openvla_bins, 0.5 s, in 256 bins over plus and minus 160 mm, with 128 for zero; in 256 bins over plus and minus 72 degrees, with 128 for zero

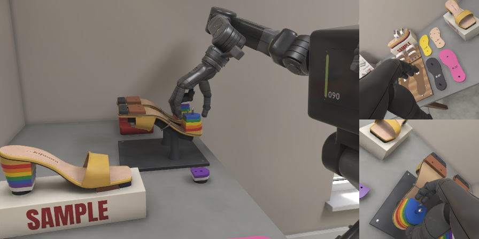R 34 -17 837, -1 96 27, -97 6 -24, 55, tips 15 11 124, 24 81 125, 6 82 126, -10 40 66, -21 39 59. L 272 -72 376, -1 96 27, 94 -8 32, 96, tips 15 12 123, 21 -106 124, 4 -106 125, -13 -107 122, -28 -104 102. Base. Camera 343, 1 -96 -27

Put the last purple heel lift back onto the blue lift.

128 129 127 128 128 128 147 128 128 128 128 128 128 128 128 128 128 128 128 128 128 128 128 128 128 128 128 128 255 128 128 128 128 128 128 128 128 128 128 128 128 128 128 128 128 128 128
